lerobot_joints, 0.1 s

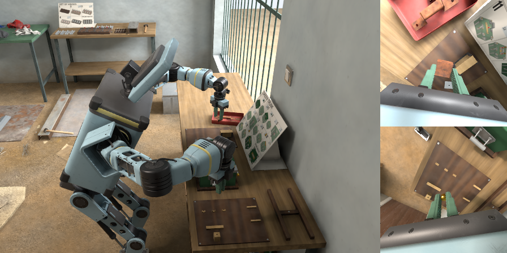R joints 142 56 -114 106 -77 84 -92, 491 -311 172, 0 0 -100, 67 74 0, 13. L joints 123 57 -100 87 -87 86 67, 548 393 109, -1 1 -100, 61 -80 -1, 37. Torso joints 402. Base. Camera 352 -1317 1089, 1 85 -52, 100 -2 0
{"right_j1.pos": 142.3, "right_j2.pos": 56.0, "right_j3.pos": -113.7, "right_j4.pos": 105.8, "right_j5.pos": -77.3, "right_j6.pos": 84.1, "right_j7.pos": -91.8, "right_grip.pos": 12, "left_j1.pos": 122.9, "left_j2.pos": 57.2, "left_j3.pos": -100.2, "left_j4.pos": 87.1, "left_j5.pos": -86.7, "left_j6.pos": 85.6, "left_j7.pos": 66.8, "left_grip.pos": 34, "t1.pos": 402.0, "forward.pos": 0.0, "left.pos": 0.0, "turn_left.pos": 0.0}

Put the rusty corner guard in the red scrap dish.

{"right_j1.pos": 142.4, "right_j2.pos": 56.0, "right_j3.pos": -113.6, "right_j4.pos": 105.8, "right_j5.pos": -77.2, "right_j6.pos": 84.3, "right_j7.pos": -91.8, "right_grip.pos": 0, "left_j1.pos": 122.1, "left_j2.pos": 58.0, "left_j3.pos": -101.6, "left_j4.pos": 78.6, "left_j5.pos": -86.0, "left_j6.pos": 83.9, "left_j7.pos": 69.3, "left_grip.pos": 0, "t1.pos": 400.9, "forward.pos": -0.2, "left.pos": 0.1, "turn_left.pos": 0.0}
